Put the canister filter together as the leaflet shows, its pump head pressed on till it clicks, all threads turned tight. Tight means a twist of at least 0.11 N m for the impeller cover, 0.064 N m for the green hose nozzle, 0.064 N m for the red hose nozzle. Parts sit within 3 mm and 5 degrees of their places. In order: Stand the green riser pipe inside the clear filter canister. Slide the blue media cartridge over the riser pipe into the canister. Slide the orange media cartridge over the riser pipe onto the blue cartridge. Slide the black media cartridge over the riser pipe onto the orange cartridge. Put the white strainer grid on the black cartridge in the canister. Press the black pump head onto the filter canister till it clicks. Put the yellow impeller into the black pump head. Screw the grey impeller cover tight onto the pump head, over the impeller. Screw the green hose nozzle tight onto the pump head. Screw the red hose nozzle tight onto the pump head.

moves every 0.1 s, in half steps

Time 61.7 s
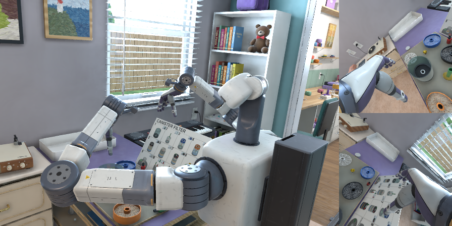C515 R506580578500600500432500573096t515488623i521606624m504606625r487607622l472604602e590579572 L443602502500600500568500427096t515512623i521394624m504394625r487393622l472396602e439591413

hold
R500496500 L500496500
R500486500e500486500 L500486500e500486500
R500470500e500470500 L500470500e500470500
R500454500e500456500 L500454500e500456500
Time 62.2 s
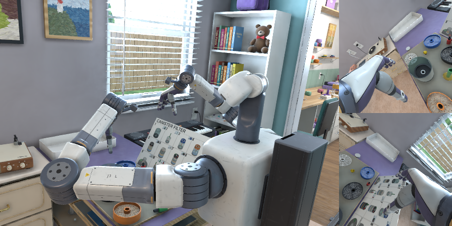C515 R506577579500600500432500573096t515488623i521606624m504606625r487607622l472604602e590576572 L443599502500600500568500427096t515512623i521394624m504394625r487393622l472396602e439588413

R502444499e497448499 L502444499e499450503
R500442500e497446499 L500442500e499448503
R500448500e498448501 L500448500e501450502
R500454500e500452500 L500454500e500452500
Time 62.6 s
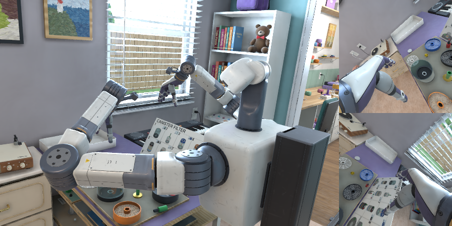C515 R506566578500600500432500573096t515488623i521606624m504606625r487607622l472604602e590566572 L443587502500600500568500427096t515512623i521394624m504394625r487393622l472396602e439578413

R500454500e500454500 L500454500e500452500
R500456500e500456500 L500456500e500454500
R500456500e500456500 L500456500e500456500
R500460500e500458500 L500460500e500458500
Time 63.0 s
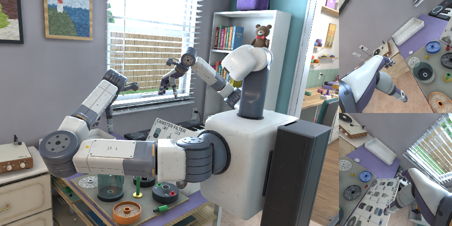C515 R506557578500600500432500573096t515488623i521606624m504606625r487607622l472604602e590556572 L443578502500600500568500427096t515512623i521394624m504394625r487393622l472396602e439569413

R500460500e500460500 L500460500e500460500
R500462500e500462500 L500462500e500462500
R500468500e503466501 L500468500e501466497
R500482500e504476502 L500482500e500474496
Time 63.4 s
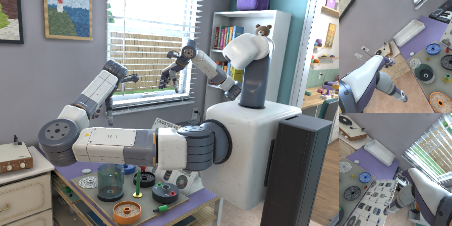C515 R506549578500600500432500573096t515488623i521606624m504606625r487607622l472604602e590549572 L443571502500600500568500427096t515512623i521394624m504394625r487393622l472396602e439561413

hold
hold
hold
hold
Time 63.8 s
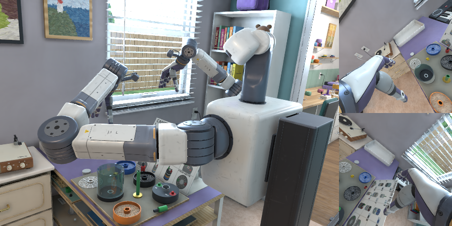C515 R506549579500600500432500573096t515488623i521606624m504606625r487607622l472604602e590548572 L443570502500600500568500427096t515512623i521394624m504394625r487393622l472396602e439560413

hold
B500500499
B500500493
B500500482
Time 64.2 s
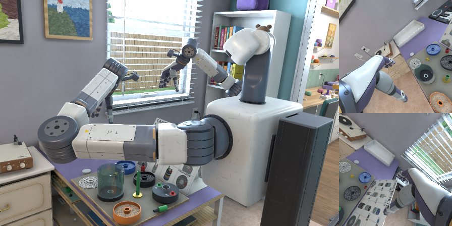C515 R507549579500600500432500573096t515488623i521606624m504606625r487607622l472604602e591547572 L444570503500600500568500427096t515512623i521394624m504394625r487393622l472396602e439560414

B500500469
B500500458
B500500448
B500500439
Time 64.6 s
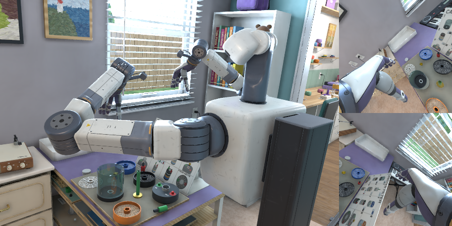C515 R523549586500600500441500581096t515488623i521606624m504606625r487607622l472604602e607547569 L452570518500600500559500419096t515512623i521394624m504394625r487393622l472396602e437560430

B500500432
B500500426
B500500421
B500500420
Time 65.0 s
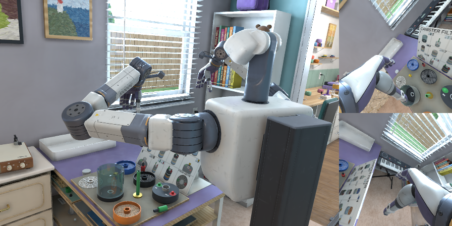C515 R556549594500600500459500591096t515488623i521606624m504606625r487607622l472604602e634547560 L472570542500600500541500409096t515512623i521394624m504394625r487393622l472396602e438560460

B500500420
B500500421
B500500422
B500500428
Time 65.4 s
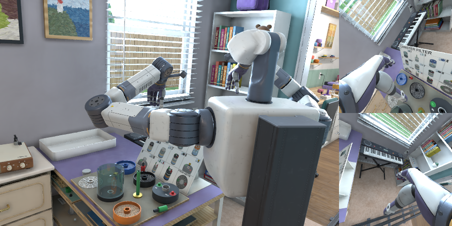C515 R593549595500600500482500598096t515488623i521606624m504606625r487607622l472604602e661547543 L499570564500600499518499402096t515512623i521394624m504394625r487393622l472396602e447559491

R500500500 B500500435
B500500443
B500500453
B500500463
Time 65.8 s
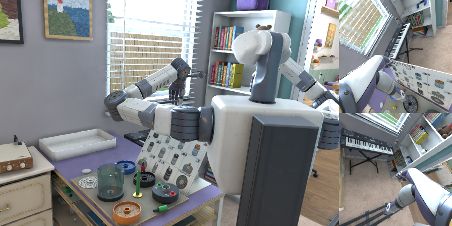C515 R618549590499600500497500600096t515488623i521606624m504606625r487607622l472604602e678548528 L520570574500600500503500400096t515512623i521394624m504394625r487393622l472396602e458559512

B500500474
B500500486
hold
hold
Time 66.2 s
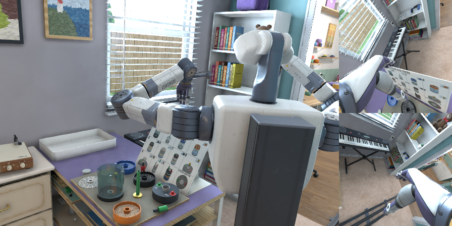C515 R628549587499600500504500600096t515488623i521606624m504606625r487607622l472604602e682547522 L529570578500600500496500400096t515512623i521394624m504394625r487393622l472396602e462559518

hold
hold
hold
hold
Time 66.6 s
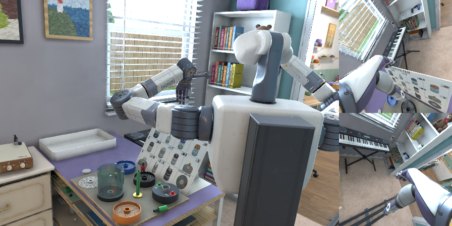C515 R627549587500600500504500600096t515488623i521606624m504606625r487607622l472604602e682547522 L529570578500600500496500400096t515512623i521394624m504394625r487393622l472396602e462560518

Lr500502500
Li501500500m501500500r500520501l501508504
Li502500500r501552487l503537506
Li502500500m502500500r502562458l507561486
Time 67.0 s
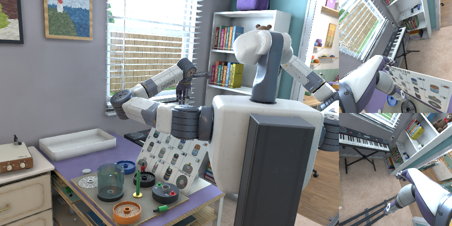C515 R627549587500600500504500600096t515488623i521606624m504606625r487607622l472604602e682547522 L529570578500600500496500400096t515512623i522395624m505394625r488417621l473408608e462560518

Lr502542447l506555457
Lr502515460l504527453
Lr501502486l500504472
Lr500500498l500499493
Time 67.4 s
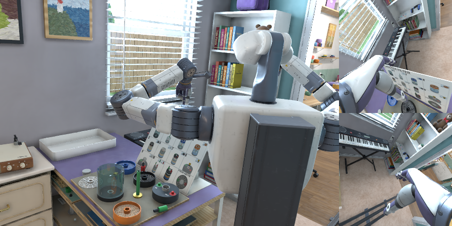C515 R627549587500600500504500600096t515488623i521606624m504606625r487607622l472604602e682547522 L529570578500600500496500400096t515512623i523394624m506394625r490460569l478462562e462560518

L496504498500502500500t500495501i501507501m500506500r500500497l501499497
L481520481500510500500t500488501i501515501m500512500
L463540462500520500500t500488501i500514501m500512500
L442560439500530500500t500487500i500511500m500512500
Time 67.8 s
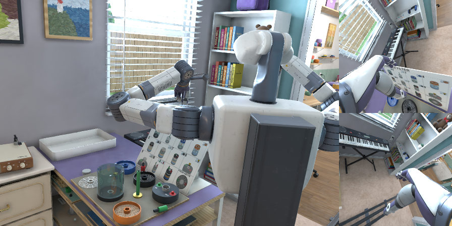C515 R627549587500600500504500600096t515488623i521606624m504606625r487607622l472604602e682547522 L527573576500600500492500400085t515504624i524406626m506402625r490460567l479461560e457562513

L430572428500536500500t500488500i500511500m500512500
L424578422500538500500t500487500i500511500m500512500
L427578423499538498500t500487500i500511500m500512500
L430580423499540498500t500489500i500512500m500512500
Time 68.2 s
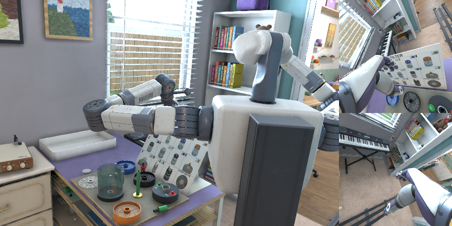C515 R627549587500600500504500600096t515488623i521606624m504606625r487607622l472604602e682547522 L511589559500600500465500406052t515487624i524421626m506419625r490460566l479461559e441563485

L429578426500540500500t500490500i500505500m500512500
L426578425500540500500t500492500i500506500m500505500
L425578424500538500500t500498500m500504500
L425580424500538500500t500498500e503436397
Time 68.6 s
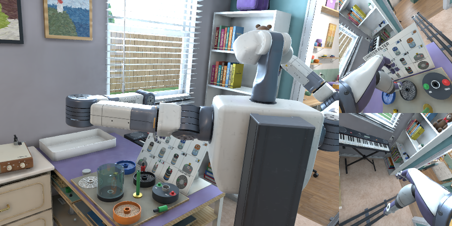C515 R627549587500600500504500600096t515488623i521606624m504606625r487607622l472604602e682547522 L497605544500600500441499420033t515477624i524429626m506429625r490460566l479461559e436550458

L426578425500540500500t500494499i499504499m500505499r500499499l500500499e508454420
L427578427500540500500t500498500i500501500m500501500r500499500l500501500
L432576431500538500500l500500501
L450570449500532500500l500500501
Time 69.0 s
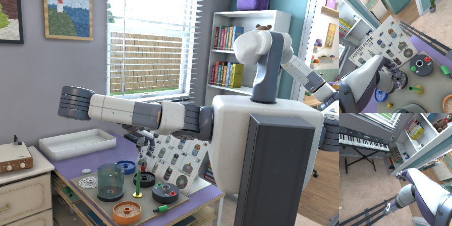C515 R627549587500600500504500600096t515488623i521606624m504606625r487607622l472604602e682547522 L482621529500600500422500438028t515475624i524431626m506431625r490459566l479461559e438543445

L470558469500526500500
L487536487
hold
hold
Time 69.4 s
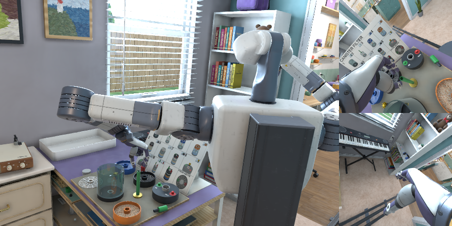C515 R627549587500600500504500600096t515488623i521606624m504606625r487607622l472604602e682547522 L478629525500600500415500447029t515475624i524431626m506431625r490459566l479461560e438544445

hold
hold
L500522500
L501544497t500495500i500506500m500505500
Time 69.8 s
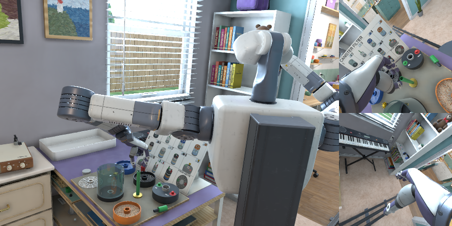C515 R627549587500600500504500600096t515488623i521606624m504606625r487607622l472604602e682547522 L478630525500600500415500447029t515475624i524431626m506431625r490459566l479461560e438544445

L501550497
L500540500t500495500i500506500m500505500
L500522500t500495500i500506500m500505500
Lt500496500i500506500m500505500
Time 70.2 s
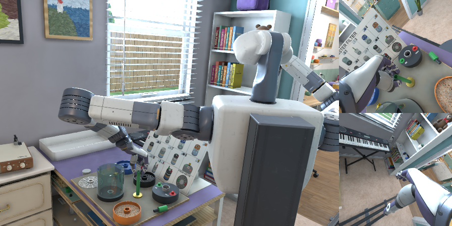C515 R627549587500600500504500600096t515488623i521606624m504606625r487607622l472604602e682547522 L478638525500600500415500447018t515470624i524437626m506436625r490459566l479461560e437547449

L500500500t500496500i500506500m500505500
Lt500495500i500507500m500505500
Lt499500500i500507500m500505500
Lt500497499i499503499m500501499
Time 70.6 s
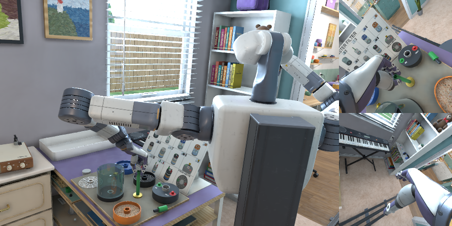C515 R627549587500600500504500600096t515488623i521606624m504606625r487607622l472604602e682547522 L478638525500600500415500447009t515468625i525445627m506442626r490459566l479461560e437547449

Lt501492497i499503498m500502498r500500498l500500498
Lt502486495i499503497m500503497r500500497l501500497
Lt501490497i499503498m500503498
Lt501493498m500504498r500500497l501499497
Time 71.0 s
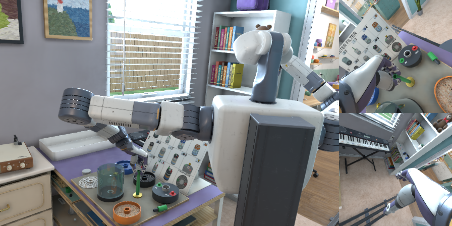C515 R627549587500600500504500600096t515488623i521606624m504606625r487607622l472604602e682547522 L478638525500600500415500447007t516465624i524444625m506441625r490459564l479461557e437547449

Lr500500497
L500492500l500500498
L500470500t500493498r500500497l500500498
L497440499
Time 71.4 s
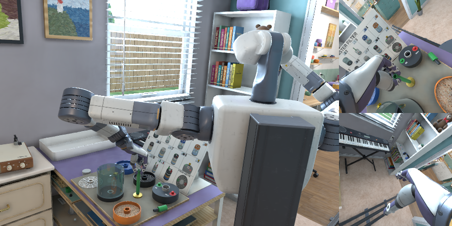C515 R627549587500600500504500600096t515488623i521606624m504606625r487607622l472604602e682547522 L478636525500600500415500447008t516466624i524444626m506441625r490459561l479460555e437546448

L495408499r500500497l500499498
L488386500
L480374498
L464374499t500492498i499505498m500505498r499499498l500499498
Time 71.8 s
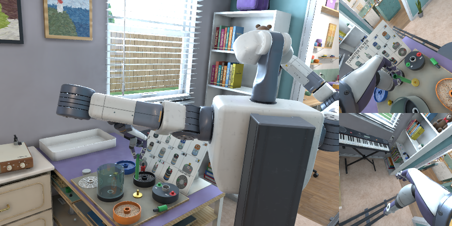C515 R627549587500600500504500600096t515488623i521606624m504606625r487607622l472604602e682547522 L476615525500600500415500447008t515466624i524444625m506441625r490460558l479459553e439541439

L438388498t501490497i499506498m500506498
L409414497
L385452495t501489497r500498499
L382488495
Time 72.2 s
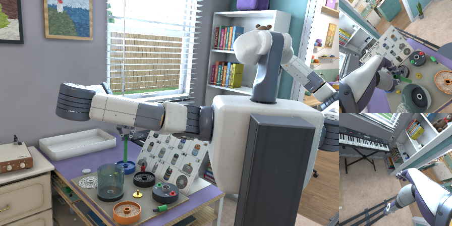C515 R627549587500600500504500600096t515488623i521606624m504606625r487607622l472604602e682547522 L460597524500600500415500447007t515466624i524445625m506442625r490458556l478459551e441539434

L414526496i498505498
L452542499
L483532499
hold
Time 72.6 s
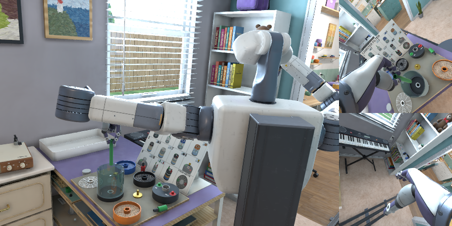C515 R627549587500600500504500600096t515488623i521606624m504606625r487607622l472604602e682547522 L447602523500600500415500447007t515466624i524444625m506441625r490457556l478459551e440541435

L500502500
hold
hold
hold
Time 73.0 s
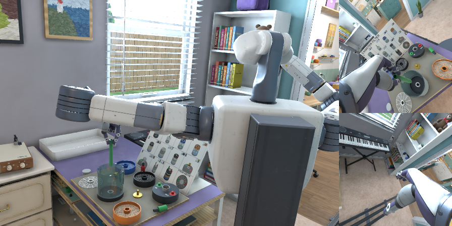C515 R627549587500600500504500600096t515488623i521606624m504606625r487607622l472604602e682547522 L447602523500600500415500447007t515466624i524444625m506441625r490457556l478459551e440541436

L502528499
L502556499501500502500
L502578499503502501500
L500582500
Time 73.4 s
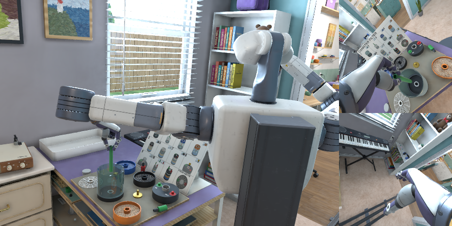C515 R627549587500600500504500600096t515488623i521606624m504606625r487607622l472604602e682547522 L448612523499600501415500447007t515466624i524444625m506441625r490457556l478459551e440542437

L500586500503500501500
L499582498
L499572498503500501500
L499558498503500501500
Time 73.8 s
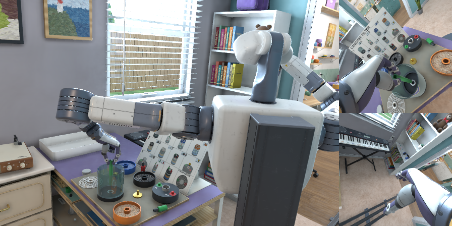C515 R627549587500600500504500600096t515488623i521606624m504606625r487607622l472604602e682547522 L448628523499600502415501447007t515466624i524444625m506441625r490457556l478459551e438545441

L500542500
L500528500
L500520500
L502518499
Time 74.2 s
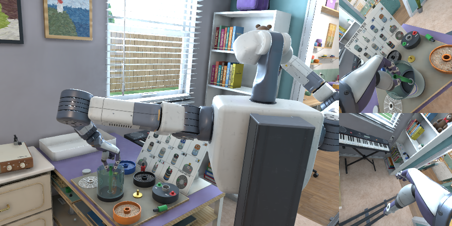C515 R627549587500600500504500600096t515488623i521606624m504606625r487607622l472604602e682547522 L447634523499600503415501447007t515466624i524444625m506441625r490457556l478459551e438546443

hold
L500504500
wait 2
L500502500
Lt501487496i499506498m499507497
L500506500t502482494i498508497m499510496
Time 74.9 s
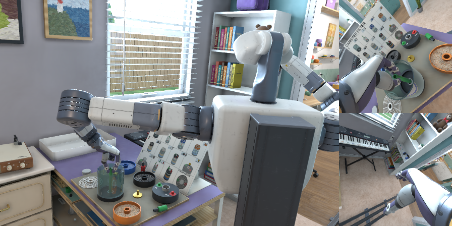C515 R627549587500600500504500600096t515488623i521606624m504606625r487607622l472604602e682547522 L448636523499600503415501447007t515465624i524444625m506442625r490457556l478459551e438547444

L500510500t502481493i498509497m499510495
L500512500
L498514501
L498512501500500500500
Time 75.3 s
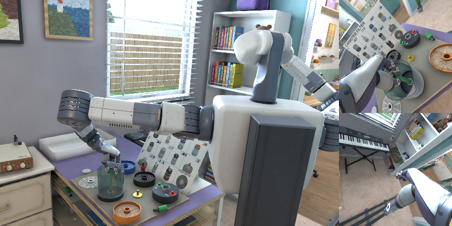C515 R627549587500600500504500600096t515488623i521606624m504606625r487607622l472604602e682547522 L448637523499600503415501447006t516465624i524445625m505442625r490457556l478459551e437547444

hold
hold
L497504499t502473488i497514494m500514493
L497500499t502477490i497512495m500512494
Lt500492498i499504499m500504499
